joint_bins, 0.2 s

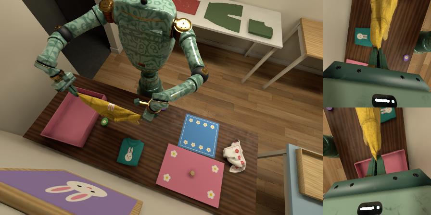R joints 78 42 -65 77 121 -101 -28, 565 -230 397, 15 37 -91, 99 -1 16, 3. L joints 80 39 -68 78 120 -98 -25, 565 192 397, 15 -39 -91, -99 0 -16, 4. Torso joints 494. Base. Camera 811 346 1124, -42 -10 -90, -32 95 5

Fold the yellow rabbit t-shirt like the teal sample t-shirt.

121 121 132 120 104 145 113 12 122 121 131 117 107 141 112 9 128 128 128 128
